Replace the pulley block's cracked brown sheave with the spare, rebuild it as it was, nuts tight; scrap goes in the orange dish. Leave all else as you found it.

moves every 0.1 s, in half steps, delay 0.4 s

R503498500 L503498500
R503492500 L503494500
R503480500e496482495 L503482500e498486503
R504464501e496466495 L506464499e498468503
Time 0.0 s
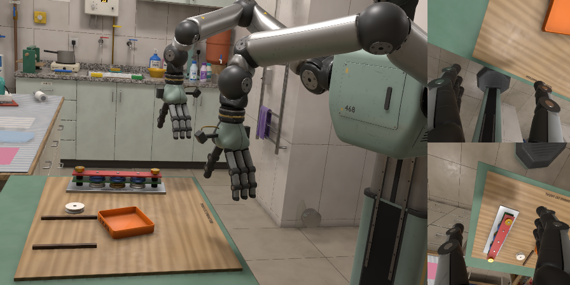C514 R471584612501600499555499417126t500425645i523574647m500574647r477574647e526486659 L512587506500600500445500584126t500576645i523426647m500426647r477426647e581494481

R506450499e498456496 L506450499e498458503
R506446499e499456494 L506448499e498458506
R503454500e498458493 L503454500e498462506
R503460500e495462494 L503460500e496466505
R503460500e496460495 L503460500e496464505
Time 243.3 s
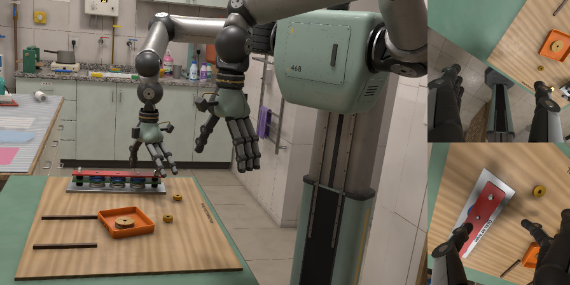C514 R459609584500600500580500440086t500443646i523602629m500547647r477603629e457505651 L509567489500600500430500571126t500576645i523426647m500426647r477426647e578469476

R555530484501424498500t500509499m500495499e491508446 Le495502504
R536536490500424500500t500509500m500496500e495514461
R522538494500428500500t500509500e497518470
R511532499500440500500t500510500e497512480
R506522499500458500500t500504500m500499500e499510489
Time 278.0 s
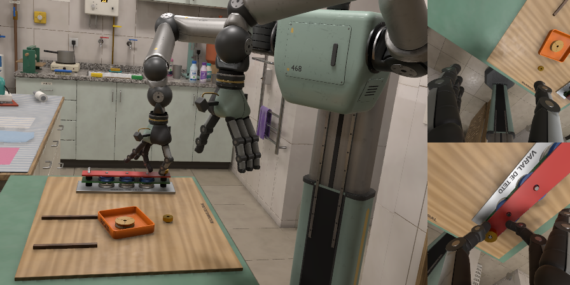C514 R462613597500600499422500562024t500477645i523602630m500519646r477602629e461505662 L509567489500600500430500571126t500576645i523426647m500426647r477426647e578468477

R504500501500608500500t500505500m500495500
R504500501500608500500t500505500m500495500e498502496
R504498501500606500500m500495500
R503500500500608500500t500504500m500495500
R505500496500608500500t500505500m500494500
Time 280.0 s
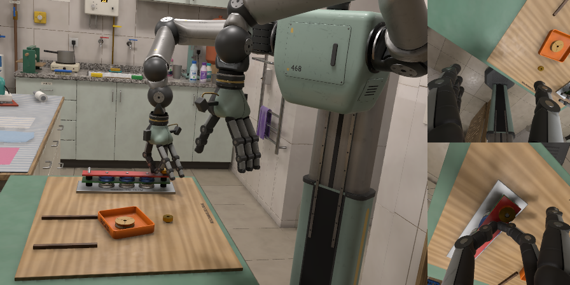C514 R463613596500600500575500434000t500490644i523586642m500503645r477590639e461508662 L509567489500600500430500571126t500576645i523426647m500426647r477426647e578468477

R502498501500552500500t500497501i500518487m500504502r500515488
R503498500499552502500t500498501
R503498500499552502500m500503502
R503498500500552500500t500500501m500501501
R503500500500552500500t500501500m500499500
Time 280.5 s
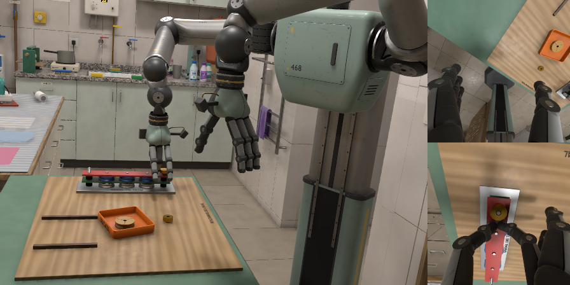C514 R463613596500600500532500405000t500488644i523587641m500504645r477588641e461508662 L509567489500600500430500571126t500576645i523426647m500426647r477426647e578468477

R501500498500554500500t500502500
R502500501500554500500t500503500e496494495
R502500501500552500500m500499500
R503500500500552500500t500503500
R503500500500552500500t500503500
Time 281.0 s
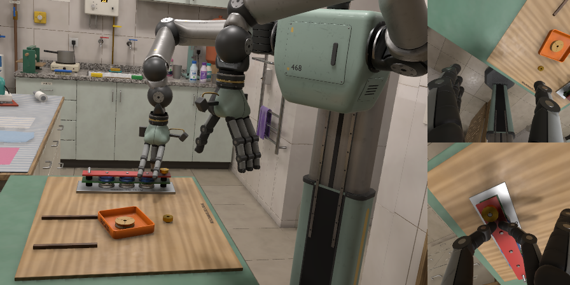C514 R462613596500600500483500401001t500487645i523602629m500506647r477600631e461509663 L509566489500600500430500571126t500576645i523426647m500426647r477426647e578468477

R504500501500554500500t500503500m500499500
R506500499500554500500t500499500
R507500498500552500500t500509495i500498501m500483491r500500499
R508500496500552500500t500519489i500496504m500469480r500498502
R510500497500552500500t500525485i500494505m500460470r500495504
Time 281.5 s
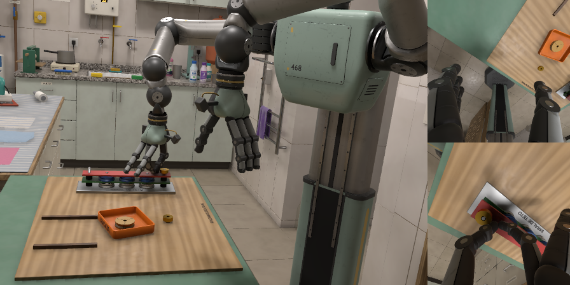C514 R462613596500600500438500421000t500491645i523602629m500506647r477600631e461508663 L509567489500600500430500571126t500576645i523426647m500426647r477426647e578468477

R508500499500538500500i500494505r500494505
R507498500499524502500i500494505r500494505
R507498500499518502500i500494505r500494504
R507500500500518500500i500493505
R507500500500518500500t500519488i500493505m500464474r500496503
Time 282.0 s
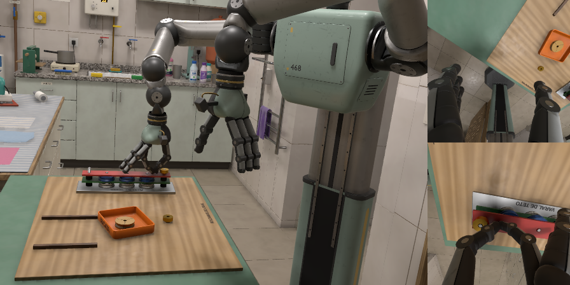C514 R462613596500600500409500459000t500495643i523598633m500505646r477596635e461509663 L509567489500600500430500571126t500576645i523426647m500426647r477426647e578468477

R506500499500516500500t500513492i500493504m500472482r500497502
Rt500507495i500493504m500480489r500496502
R507500500500502500500t500500499i500493504m500490495r500495503
R507500500t500495501i500494503m500498499r500499500
Rt500495501i500500499m500498499r500504497
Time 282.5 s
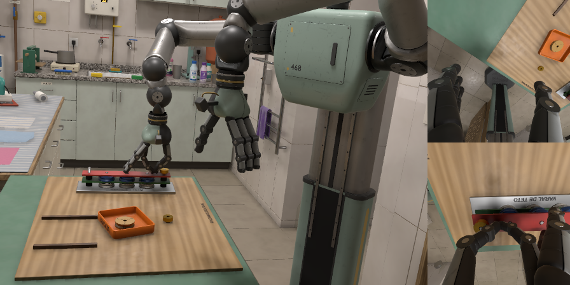C514 R462613596500600500403500476000t500495642i523589640m500505646r477586642e462509663 L509567489500600500430500571126t500576645i523426647m500426647r477426647e578468477

R507498500t500495501i500504498m500498499
R507492500t500490501i500509494m500504500r500514491
R504484501t500481502i500513492m500515501r500517488
R504472501t500477502i500514490m500522501r500516489
R506466499500494500500t500479502i500512491
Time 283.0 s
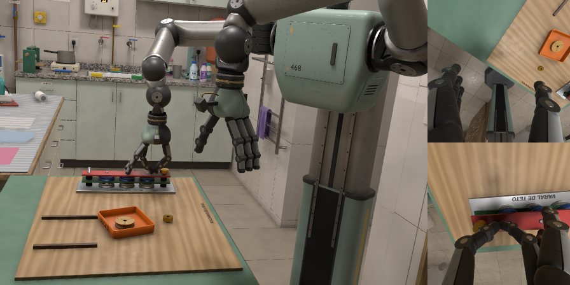C514 R461613596500600500402500479000t500493642i523581644m500507647r477582645e462509663 L509567489500600500430500571126t500576645i523426647m500426647r477426647e578468477

R506474499500472500500t500482502i500508493
R504488501500446500500t500492501i500505495r500504497e496490495
R506494502500420500500t500499500m500501499r500504497
R507494500500400500500t500502500m500499499r500504496
R509496502502394501500t500503500r500504497
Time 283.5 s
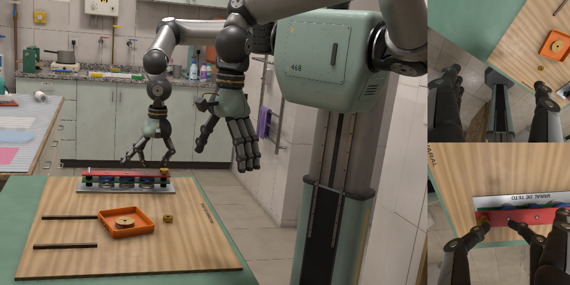C514 R462607596500600499403500475035t500473644i523598633m500526648r477597634e462508665 L509566489500600500430500571126t500576645i523426647m500426647r477426647e578468477

R509496502502394501500r500504496
R510496503500390500500r500504496
R510496503500392500500m500499500r500502498e498494499
R510498503500392500500t500501501e498492496
R510498503500392500500
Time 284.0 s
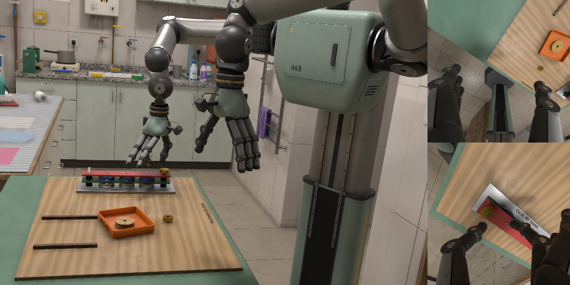C514 R463606596500600500453500412040t500470644i523602629m500528647r477600631e462507665 L509567489500600500430500571126t500576645i523426647m500426647r477426647e578468477

R510498503500392500500
R510498503500392500500t500501500
R510498503500392500500
R510498503500392500500
R512498501499394502500e496492495
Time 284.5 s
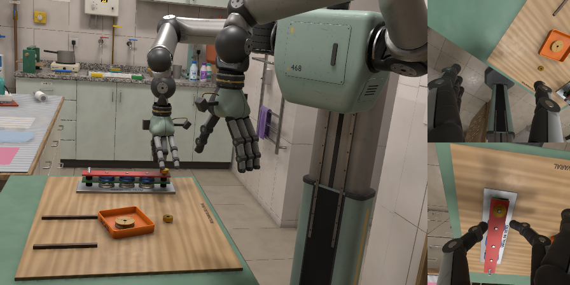C514 R465606597500600500550500414038t500471645i523602629m500527647r477603629e462506665 L509567489500600500430500571126t500576645i523426647m500426647r477426647e578468477

R510498500499392502500
R509498502502392501500
R510500503502392501500
R509500502500392500500
R508500503500392500500
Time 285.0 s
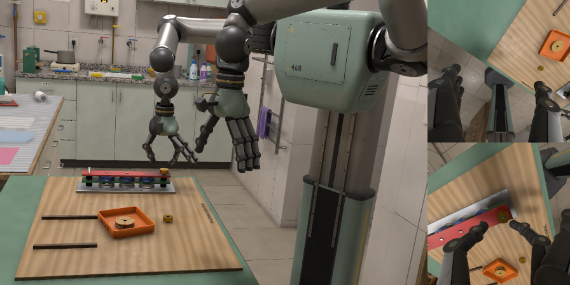C514 R467606598500600499600500497037t500472645i523602629m500527647r477603629e463506666 L509567489500600500430500571126t500576645i523426647m500426647r477426647e578468477

R506498502500394500500
R507498500500394500500e496496495
R509500502500392500500
R507500500499392502500
R506502502500392500500
